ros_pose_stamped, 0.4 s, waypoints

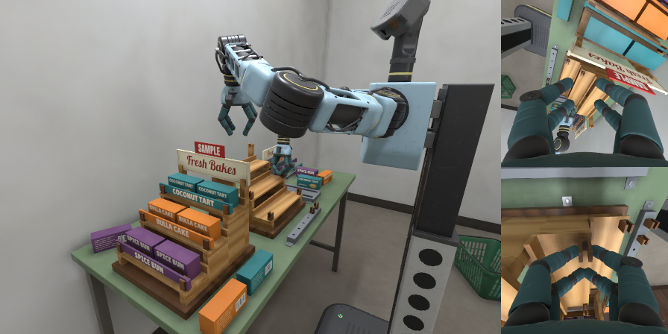R 486 -121 138, -6 24 -97, -100 2 6, 11, tips 18 -13 130, 19 15 130, -19 5 127, -19 -5 127. L 443 282 407, 9 -23 -97, 93 37 0, 30, tips 19 23 131, 19 -23 131, -19 -23 131, -19 23 131. Base. Camera 6 907 532, 51 -80 -31, -85 -53 0
right_pose: {position: {x: 0.4861, y: -0.1208, z: 0.1384}, orientation: {x: -0.692, y: 0.711, z: 0.108, w: 0.066}}
right_gripper: {position: 0.0112}
right_thumb: {thumb_x: 0.0183, thumb_y: -0.0129, thumb_z: 0.1298}
right_index: {index_x: 0.0186, index_y: 0.0146, index_z: 0.1304}
right_middle: {middle_x: -0.0186, middle_y: 0.0047, middle_z: 0.1271}
right_ring: {ring_x: -0.0186, ring_y: -0.0051, ring_z: 0.1271}
left_pose: {position: {x: 0.4431, y: 0.2816, z: 0.4071}, orientation: {x: 0.555, y: 0.823, z: -0.071, w: 0.100}}
left_gripper: {position: 0.0300}
left_thumb: {thumb_x: 0.0185, thumb_y: 0.0230, thumb_z: 0.1310}
left_index: {index_x: 0.0186, index_y: -0.0232, index_z: 0.1310}
left_middle: {middle_x: -0.0186, middle_y: -0.0233, middle_z: 0.1308}
left_ring: {ring_x: -0.0186, ring_y: 0.0232, ring_z: 0.1312}
base: {forward: 0.0000, left: 0.0000, turn_left: 0.000}

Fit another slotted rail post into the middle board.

right_pose: {position: {x: 0.4865, y: -0.1208, z: 0.1318}, orientation: {x: -0.692, y: 0.711, z: 0.107, w: 0.066}}
right_gripper: {position: 0.0000}
right_thumb: {thumb_x: 0.0183, thumb_y: 0.0084, thumb_z: 0.1197}
right_index: {index_x: 0.0186, index_y: -0.0213, index_z: 0.1064}
right_middle: {middle_x: -0.0186, middle_y: -0.0203, middle_z: 0.1101}
right_ring: {ring_x: -0.0186, ring_y: 0.0189, ring_z: 0.1111}
left_pose: {position: {x: 0.4431, y: 0.2814, z: 0.4071}, orientation: {x: 0.555, y: 0.823, z: -0.070, w: 0.100}}
left_gripper: {position: 0.0301}
left_thumb: {thumb_x: 0.0185, thumb_y: 0.0225, thumb_z: 0.1314}
left_index: {index_x: 0.0186, index_y: -0.0240, index_z: 0.1310}
left_middle: {middle_x: -0.0186, middle_y: -0.0234, middle_z: 0.1307}
left_ring: {ring_x: -0.0186, ring_y: 0.0231, ring_z: 0.1312}
base: {forward: 0.0001, left: 0.0000, turn_left: 0.000}
